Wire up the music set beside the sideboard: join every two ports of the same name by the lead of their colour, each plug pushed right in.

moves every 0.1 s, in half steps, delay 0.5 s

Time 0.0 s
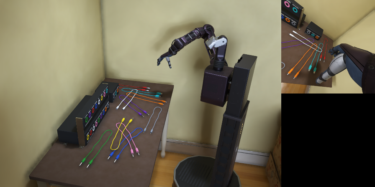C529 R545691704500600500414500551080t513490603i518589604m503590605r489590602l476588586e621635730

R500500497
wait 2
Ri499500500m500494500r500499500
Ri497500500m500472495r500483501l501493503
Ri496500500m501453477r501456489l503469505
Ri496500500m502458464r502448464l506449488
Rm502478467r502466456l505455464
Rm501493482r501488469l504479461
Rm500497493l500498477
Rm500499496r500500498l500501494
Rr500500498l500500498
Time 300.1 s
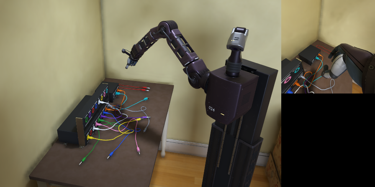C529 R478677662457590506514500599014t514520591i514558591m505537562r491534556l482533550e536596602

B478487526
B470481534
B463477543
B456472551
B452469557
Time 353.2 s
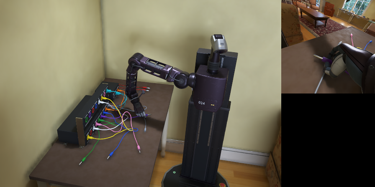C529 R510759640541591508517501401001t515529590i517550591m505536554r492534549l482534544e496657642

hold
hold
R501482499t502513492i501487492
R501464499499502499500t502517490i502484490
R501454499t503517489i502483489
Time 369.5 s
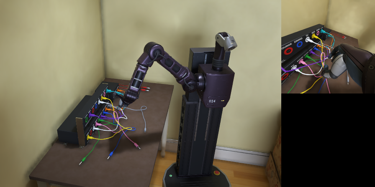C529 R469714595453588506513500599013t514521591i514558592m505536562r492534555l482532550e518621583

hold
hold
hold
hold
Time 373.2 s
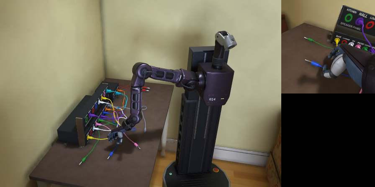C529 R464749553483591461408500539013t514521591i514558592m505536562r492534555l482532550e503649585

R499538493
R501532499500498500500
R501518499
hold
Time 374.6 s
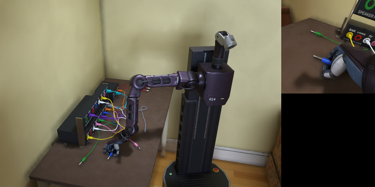C529 R459764545485591460406500535013t514521591i514558592m505536562r492534555l482532550e498668588

R503500500t500506497i501494496m500500498r500500498l500500498
Rt500506498i500496497m500500497l501500498
Ri501496498r500500497
R501496499i500497499m500500497l501501498
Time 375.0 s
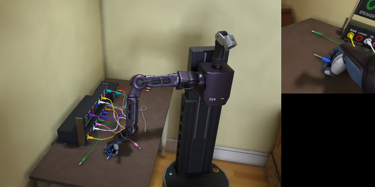C529 R459764545486591460406500533004t515527591i515552592m505536562r492534555l482532550e498668588

R501480499t500502500i500498500r500500498
R503464500m500500497r500500498l500500498
R501454501t501504499i501495499r500500498l500500498
R501458501i501495498m500500497r500500498
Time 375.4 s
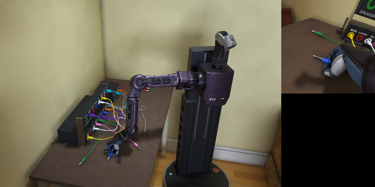C529 R459764545486591460406500533003t515526589i515549590m506536560r492534554l482532548e498668588

R500474500
hold
R501498501t500505498m500501499r500501499l500501499
hold
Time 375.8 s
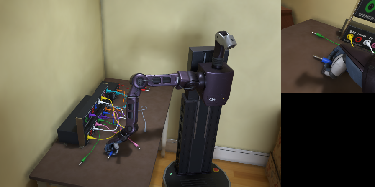C529 R459761544486591460406500533004t514526590i515549591m506536557r492534551l483533546e499665587

R503498500
hold
Rr499501499l500501499
hold
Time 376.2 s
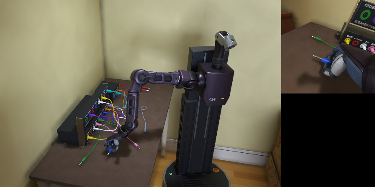C529 R459756544486591460406500533003t515526590i515548591m506536554r492534550l482533545e500659586

R501486501t501507497i501493496
R501462501t501509496i501491495
R503434503500502500500r500501499
R503414509500506500500t502510497m500500499e533416482
R503406523501516501500
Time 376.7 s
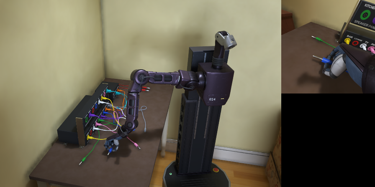C529 R459756544486591460406500533004t514526590i515548591m506537554r492535548l482535543e500659586

R503408540501526501500t501510496i502491495
R504420552500536500500t501512494i502489494
R505434557500540500500t502514492i503487492
R510448558501542499500t503516492i502485491
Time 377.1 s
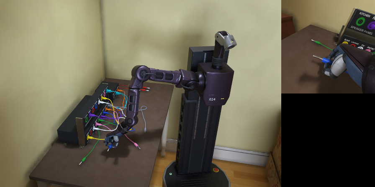C529 R459747545486591460406500534003t514527590i515548591m506537554r491536548l482535543e502652585

R514458557501542499500t503517491i501484489e535460485
R521468555501542499500t503519489i503482488
R525478554501542501500i504483488
R527486555501542501500t503518490i504483489
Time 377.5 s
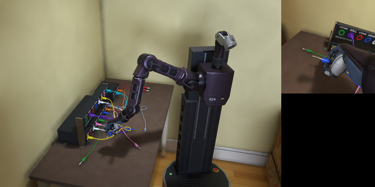C529 R459731553478590463414500551002t514528590i518548591m506537553r491536547l482535543e510635582

R522490557500542500500i503484489
R515490555501542499500
R508490557501542499500t503515492i503486491m500501500
R500490559500542500500t502512494i502489493r500500499
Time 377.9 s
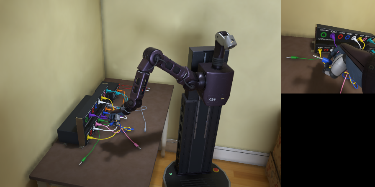C529 R461723564469591471431500572002t514528590i516548591m506537553r491536547l482535543e517626581

R493492561500542500500t501507497i501493496m500501499l500500499
R486494562500540500500
R486498562501540499500
R486500562500542500500m500499501
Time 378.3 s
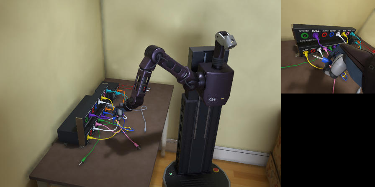C529 R465721575462591481454500589002t514528590i516548591m506537553r491536547l482535543e520624581

R487504561501542501500t501508497i501492496
R484508561501540501500i502491495l500500501
R478512561500538500500
R466512554500532500500
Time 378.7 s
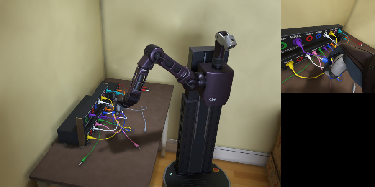C529 R462719588459591491480500598003t515527590i515548591m506539552r491536547l482535542e518624583

R450514544501524501500
R443514531501512501500t501511495i501490494
R446512520t502513494i502488493
R463508511t502514493i502487492
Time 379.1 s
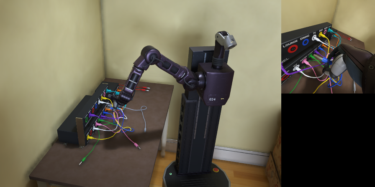C529 R459721600458591503508500600003t515527590i516548591m506538553r491536546l481535542e514627587

R484502504t502516492i503485491
R497498500t502515492i503486491
Rt501509496i501491495m500501499l500500499
Rt501508497i501492496
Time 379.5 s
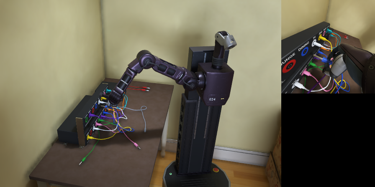C529 R449724608459591509522500597003t515527590i515548591m506538553r491536547l481535543e508635591

Rl501500500
hold
hold
R501498499500502497500t501507497i501493496m500499501
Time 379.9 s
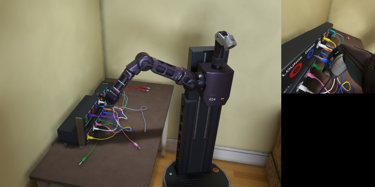C529 R446724609459591509522500598002t515528590i516548591m506538553r491536547l481535543e506638592

R500498500499504493500
R499500499497506491500
R497500500497506491500
R497498500499506493500
R499498501499504493500
R496498501499504493500
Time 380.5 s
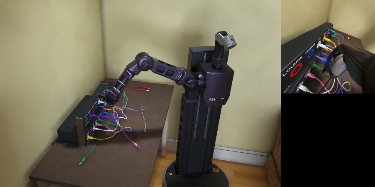C529 R446724609459591510522500597003t515527590i515548592m506538552r491536546l482535542e506638592

R493498501499504493500
R490498501
R489500503500502500500
R493500501503500511500
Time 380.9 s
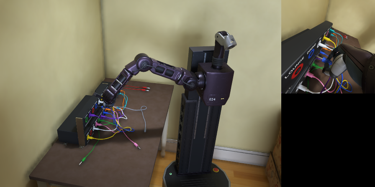C529 R445725609465593510526500597003t515527590i515548592m506538553r491536546l482535542e505641594

R499498501507500521500
R503498500508500528500
R504500499507500527500
R501500499504500518500
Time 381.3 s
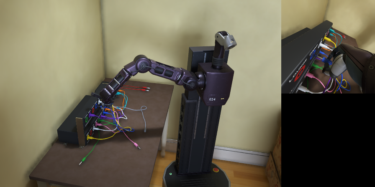C529 R443724610469595510529500596003t515527590i515548592m506538553r491536546l482535542e503643595

R501498499
hold
hold
hold
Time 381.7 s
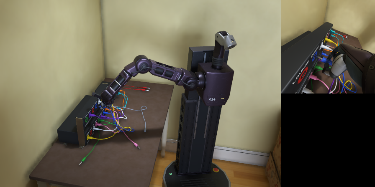C529 R442724610459590513529499596003t515527590i515548592m506538553r491536546l482535542e504642593

R501496499500502500500t502511495i503489494r500500501
R500496497500504500500t502513494i503488493
R496496499500504500500t502514493i503487492
R490498501500504500500
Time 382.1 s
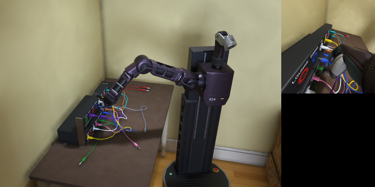C529 R442725610452586515529500596003t515527590i515548592m506537553r491536546l482535542e505642591

R486498503501504501500r500500499
R483498503501504501500t502515493i503486491
R483498503500506500500t504517491i504484489
R480498503500506500500t504519489i504481487
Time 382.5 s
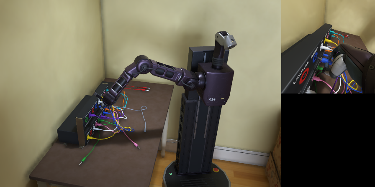C529 R441724610452586515530500595003t515527590i515548592m506537553r491536547l482535543e505642591

R479500501500506500500t505522487i505479484
R480498500500506503500t506524485i506478482
R479498501499506501500t507525483i506476480
R475498503500506500500t507525482
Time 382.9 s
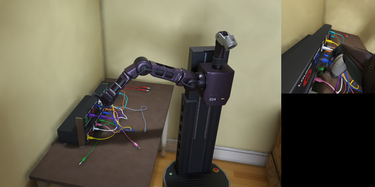C529 R439724610453586517533499594002t513528590i515548592m506538553r492536547l482535543e503645591

R472498503500506500500
R472498503501506501500
R473498501501508501500
R480498500501510501500
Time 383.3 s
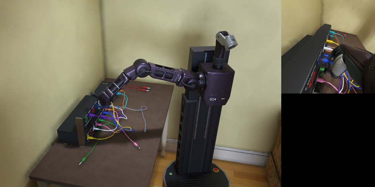C529 R437724611453586519538500592001t511529590i515549592m506538553r492536547l482535543e502648591

R487496499499502501500
R487496501499492501500i506473479
R489496503500484500500
R490498504501484501500
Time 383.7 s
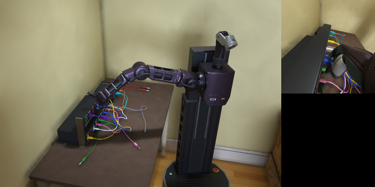C529 R434724611455586522542500591000t508531589i515550592m506538553r492536547l482535543e501652592

R493498501
R496498499500498500500
hold
R496498499
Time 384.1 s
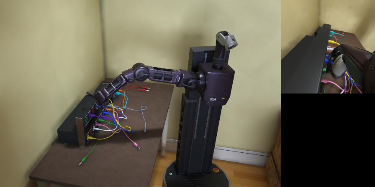C529 R434724611455587522543500590000t508531589i515550592m506538553r492536547l482535543e500654592

hold
hold
hold
R501498499t509521486i506476482r500500501l500500501
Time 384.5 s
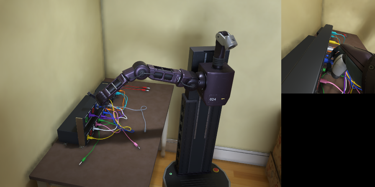C529 R434724611454586520539499592000t509531589i515550592m506538553r492536547l482535543e501651592

R507500499t507511494i503487491m500499504r500499503l500500502
R507500499t505497500i500502498m500501506r500498507l501498505
Rt504490502i499508500m500499508r500499504l501498506
Rt504490502i499509500m500499504
R504496499i499508501m500499504r500500502l500499502
R510480499t500498499i499502500m499500503l500500501
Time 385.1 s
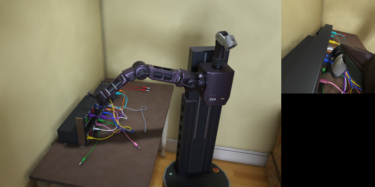C529 R434724611454586520539499592000t510531589i515550592m506538553r492536547l482535543e501651592

R521462496t500500499m499500504l500500501
R548452489i500499500m500501502r500500502
R575458482499500499500i500499500m500501500
R596470478499500496500
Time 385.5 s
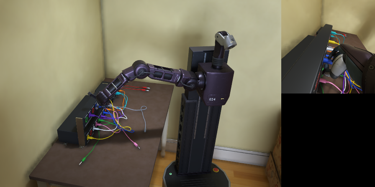C529 R435724611454586520539500592011t514522591i514556591m506536560r492534552l482533549e501650592

R601482477497500494500m500500499
R586490479497500494500
R562494486
R534498492500502497500
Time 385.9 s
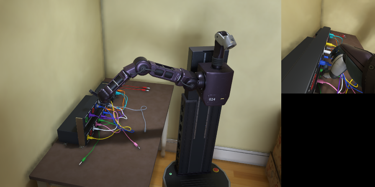C529 R439719610454586520539500592014t515520590i514559591m505536563r492534554l482533550e504643591

R514500497
R504500499
hold
hold
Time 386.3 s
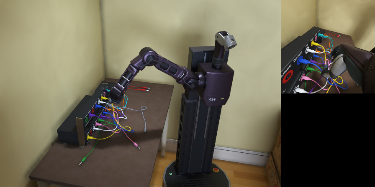C529 R456714606456588518538500592014t515520590i514558591m505537562r492534555l482533550e512629589

B503501496
B511503486
B523507471
B535510455
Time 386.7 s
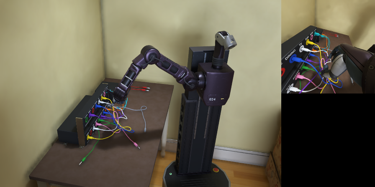C529 R461714605457588518539500592014t515520590i514558591m505537562r492534556l482533550e514627589

B546513442
B553514434
B558515428
B559515425
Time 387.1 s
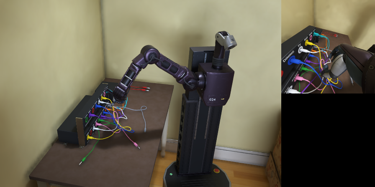C529 R461714607458589519541500591014t515520590i514558591m505537562r492534556l482533550e514627589

B557514427
B553513432
B546512441
B537510453
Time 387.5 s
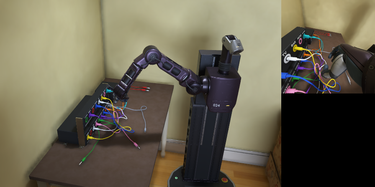C529 R467714613461588526556500583014t515520590i514558591m505537562r492534556l482533550e516627587

B526507467
B514504482
hold
hold
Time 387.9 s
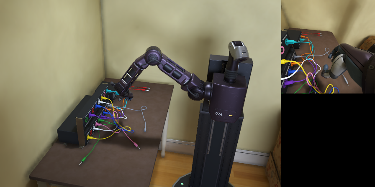C529 R475714621468588534572500569014t515520590i514558591m505537562r492534556l482533550e517627585

hold
hold
hold
hold
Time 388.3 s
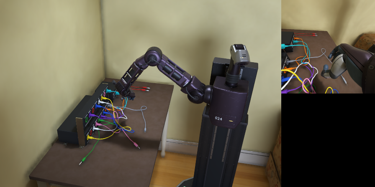C529 R479714623471588537578500563014t515520590i514558591m505537562r492534556l482533550e518627584

R506502497500502500500
R511508494496508501500
R523516489493518501500e496506501
R534524483490528501500e493510499
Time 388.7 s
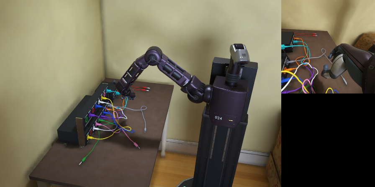C529 R479714623470588536577500563014t515520590i514558591m505537562r492534556l482533550e518627584

R544532476487536501500e492512497
R553538468483546503500e490514501
R558542459482556501500e489514503
R564544451482566501500e487518501
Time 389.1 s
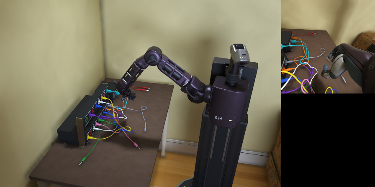C529 R480715623471589536579501561014t515520590i514558591m505537562r492534556l482533550e518627584

R565546441482574501500e487520501
R564544431482582501500e487520501
R560542424484588499500e486522503
R553538417486594497500e484524504
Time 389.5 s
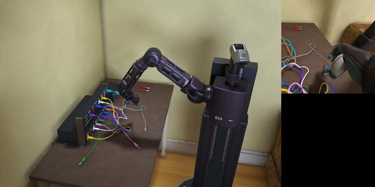C529 R489722618479592534592507537014t515520590i514558591m505537562r492534556l482533550e517629584

R543536413486600494500e486526506
R530532411487604493500e486526506
R515528415492604491500e487526504
R500524421493606490500e487526504
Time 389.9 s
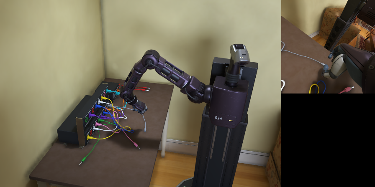C529 R501731606495595530599510487014t515520590i514558591m505537562r492534556l482533550e515632583

R486522429494606489500e489526506
R473522439493604487500e489526508
R465520453496602487500e489526506
R459518467496598487500e490524504
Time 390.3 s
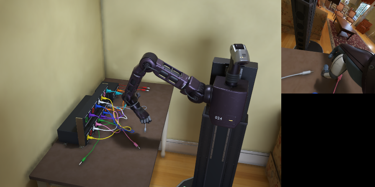C529 R509738589515597519569503428014t515520590i514558591m505537562r492534556l482533550e512636584

R456518479497592489500e491522506
R456518490497584489500e491522506
R456516501499576490500e493520504
R460514508497570491500e494518506
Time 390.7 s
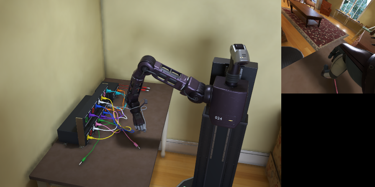C529 R506742575530595499507497400014t515520590i514558591m505537562r492534556l482533550e510641584

R465512513497560494500e494516503
R473510513499548496500
R479508513500536497500
R487506510500526497500
